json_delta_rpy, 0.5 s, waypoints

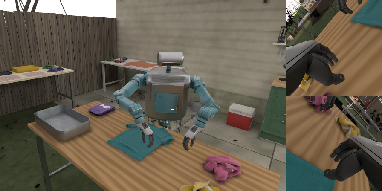R 659 -134 894, 0 0 -100, 70 71 0, 35, tips 15 22 124, 21 72 125, 4 72 125. L 667 126 894, 0 0 -100, -71 71 0, 36, tips 15 -22 124, 21 -73 125, 4 -72 125. Base. Camera 1658 -88 1576, -94 -7 -34, -8 100 2

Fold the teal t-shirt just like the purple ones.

{"right": {"position": {"x": 0.5, "y": 0.1, "z": -0.4}, "rotation": {"roll": 0.1, "pitch": 0.0, "yaw": 0.0}, "thumb": {"thumb_x": 0.2, "thumb_y": 0.6, "thumb_z": 0.0}, "index": {"index_x": 0.0, "index_y": 0.1, "index_z": 0.0}, "middle": {"middle_x": 0.0, "middle_y": 0.1, "middle_z": 0.0}}, "left": {"position": {"x": 0.0, "y": 0.0, "z": -0.4}, "rotation": {"roll": 0.1, "pitch": 0.1, "yaw": 0.0}, "thumb": {"thumb_x": 0.3, "thumb_y": -0.3, "thumb_z": 0.0}, "index": {"index_x": -0.1, "index_y": 0.7, "index_z": 0.0}, "middle": {"middle_x": 0.0, "middle_y": -0.1, "middle_z": 0.0}}, "base": {"forward": -0.2, "left": -2.5, "turn_left": 0.7}}
